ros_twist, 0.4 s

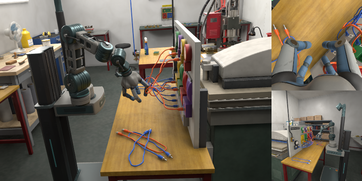R 430 -201 1002, 30 28 -91, 95 0 31, 51, tips 0 -34 157, 35 0 157, 0 36 158, -34 0 157. Base. Camera 522 -1462 1522, -8 93 -36, 100 6 -7

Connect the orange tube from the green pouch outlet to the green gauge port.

twist: {linear: {x: 0.040, y: -0.177, z: -0.146}, angular: {x: 0.15, y: 0.02, z: 0.60}}
gripper: {position: 0.050}
thumb: {thumb_x: 0.000, thumb_y: 0.000, thumb_z: 0.000}
index: {index_x: 0.000, index_y: 0.000, index_z: 0.000}
middle: {middle_x: 0.000, middle_y: 0.000, middle_z: 0.000}
ring: {ring_x: 0.000, ring_y: 0.000, ring_z: 0.000}
cmd_vel: {linear: {x: 0.000, y: 0.000}, angular: {z: 0.000}}
